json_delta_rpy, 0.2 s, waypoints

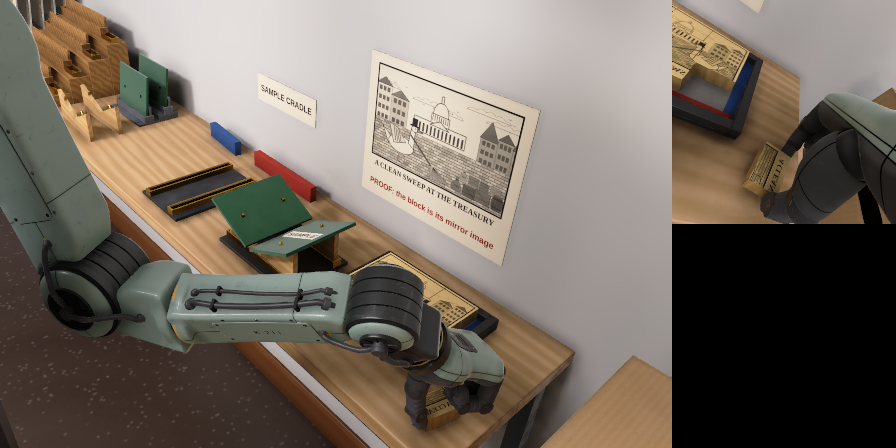R 194 -532 32, 0 0 -100, 72 -70 0, 30, tips 19 22 149, 20 90 150, 8 52 84, -14 48 74. Base. Camera -346 -540 646, 80 25 -55, 32 -95 5

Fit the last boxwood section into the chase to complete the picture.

{"arm": {"position": {"x": 5.9, "y": 3.0, "z": 19.8}, "rotation": {"roll": 0.0, "pitch": 0.0, "yaw": -4.0}, "grip": 0.13, "thumb": {"thumb_x": 0.7, "thumb_y": 10.0, "thumb_z": -1.1}, "index": {"index_x": 1.0, "index_y": -9.8, "index_z": -1.1}, "middle": {"middle_x": 0.0, "middle_y": 0.0, "middle_z": -4.0}, "ring": {"ring_x": 0.0, "ring_y": 1.0, "ring_z": -3.0}}}
